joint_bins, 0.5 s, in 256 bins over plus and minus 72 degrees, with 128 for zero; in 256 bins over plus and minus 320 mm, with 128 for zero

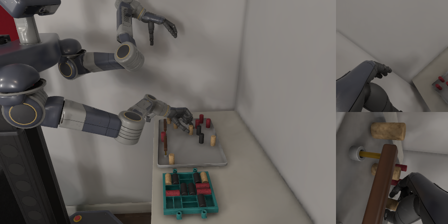R joints -15 68 -89 59 8 -67 24, 601 133 895, 63 -48 -62, 60 80 0, 16, tips 15 25 124, 15 69 126, 6 43 74, -10 40 66, -22 39 60. L joints -22 105 43 98 -54 -115 -64, 490 305 1287, 31 8 -95, -95 12 -30, 96, tips 15 12 123, 21 -106 124, 4 -106 125, -13 -107 122, -28 -104 102. Torso joints 577. Base. Camera 464 -827 1471, 3 89 -45, 100 -5 -2

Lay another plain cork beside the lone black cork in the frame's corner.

128 128 128 127 128 129 128 13 128 130 128 128 125 128 128 128 128 128 128 128 128 128 128 128 128 128 128 128 128 128 255 128 128 128 128 128 128 128 128 128 128 128 128 128 128 128 128 128 128 128
